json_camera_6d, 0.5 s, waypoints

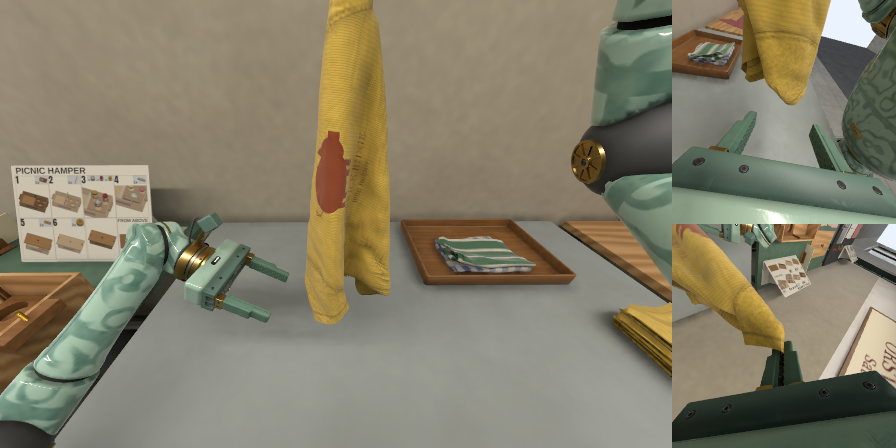R 20 -270 175, -74 11 66, -66 -27 -70, 3. L -110 121 391, 91 41 9, -17 55 -82, 74. Base. Head 0 34. Camera 1307, 0 -82 -57
{"right": {"position": [0.020, -0.270, 0.175], "rotation": [-0.103, 0.957, -0.271, -0.662, -0.269, -0.700], "gripper": 0.003}, "left": {"position": [-0.110, 0.121, 0.391], "rotation": [0.385, -0.730, -0.565, -0.167, 0.547, -0.821], "gripper": 0.074}, "base": [0.000, 0.000, 0.000], "head": [-0.001, 0.600]}

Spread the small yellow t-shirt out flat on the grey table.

{"right": {"position": [0.019, -0.270, 0.175], "rotation": [-0.102, 0.957, -0.270, -0.660, -0.268, -0.702], "gripper": 0.002}, "left": {"position": [-0.084, 0.121, 0.384], "rotation": [0.351, -0.734, -0.581, -0.194, 0.549, -0.813], "gripper": 0.074}, "base": [0.000, 0.000, 0.000], "head": [-0.001, 0.601]}
